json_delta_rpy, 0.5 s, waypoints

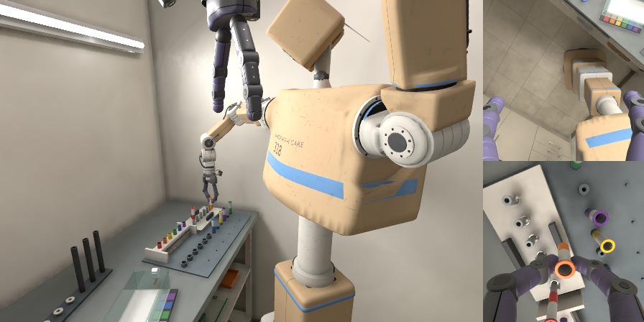R 179 -632 128, -1 1 -100, -47 88 1, 9, tips 0 -12 145, 0 14 146. L 328 243 634, 0 0 -100, 0 -100 0, 126, tips 0 75 146, 0 -74 147. Base. Camera 430 564 646, -32 -91 -25, -94 33 -1

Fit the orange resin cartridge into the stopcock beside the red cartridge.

{"right": {"position": {"x": 76.9, "y": 9.8, "z": -0.4}, "rotation": {"roll": 0.1, "pitch": 0.1, "yaw": -0.5}, "grip": 0.00, "thumb": {"thumb_x": 0.0, "thumb_y": 14.4, "thumb_z": -6.6}, "index": {"index_x": 0.0, "index_y": -22.2, "index_z": -10.4}}, "left": {"position": {"x": -1.1, "y": 0.4, "z": 0.4}, "rotation": {"roll": -0.1, "pitch": -0.1, "yaw": 0.0}}, "base": {"forward": -0.1, "left": -0.1, "turn_left": 0.0}}
